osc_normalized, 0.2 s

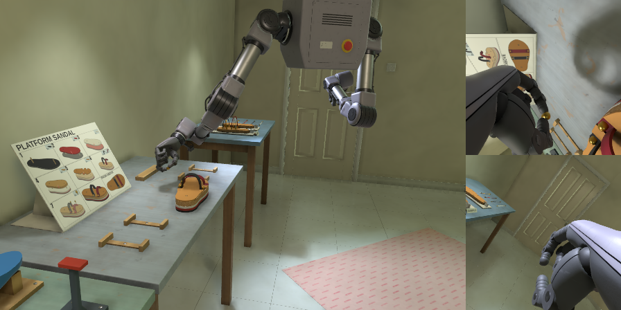R 379 -319 314, 38 -16 -91, 83 -37 41, 5, tips 16 32 108, 22 61 109, 5 44 74, -11 40 66, -27 38 59. L 81 595 102, -89 7 -45, -23 -92 33, 0, tips 15 -35 108, 22 -55 110, 5 -43 67, -12 -41 59, -27 -39 54. Base. Camera -1275 765 526, 92 -30 -26, -30 -95 3

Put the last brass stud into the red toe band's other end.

[0.000, 0.000, 0.000, 0.000, 0.000, 0.000, 0.89, 0.000, 0.000, 0.000, 0.000, 0.000, 0.000, 0.000, 0.000, 0.000, 0.000, 0.000, 0.000, 0.000, 0.000, 0.000, -0.028, -0.029, 0.050, -0.116, 0.131, -0.143, 1.00, 0.000, 0.000, 0.000, 0.000, 0.000, 0.000, 0.000, 0.000, 0.000, 0.000, 0.000, 0.000, 0.000, 0.000, 0.000, 0.000, 0.000, 0.000]
